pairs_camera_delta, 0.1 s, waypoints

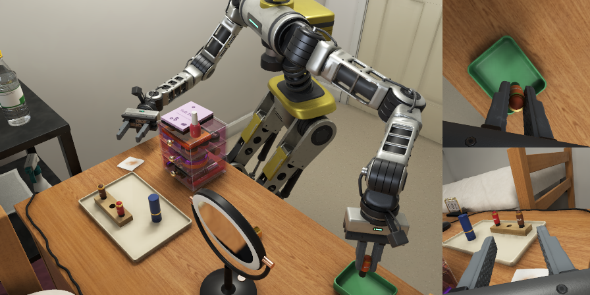R -277 -33 1219, -23 59 -77, -97 -13 19, 51. L 300 240 838, -2 90 44, -99 -9 14, 17. Base. Camera 794, -1 -80 -60

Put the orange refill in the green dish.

R: position x=+0 y=+0 z=+0 rotation rx=+0.2 ry=-0.2 rz=+0.0 | L: position x=+1 y=+3 z=-1 rotation rx=-0.4 ry=+0.0 rz=-0.2 grip=-17 | base forward=+0 left=+0 turn_left=+0.0
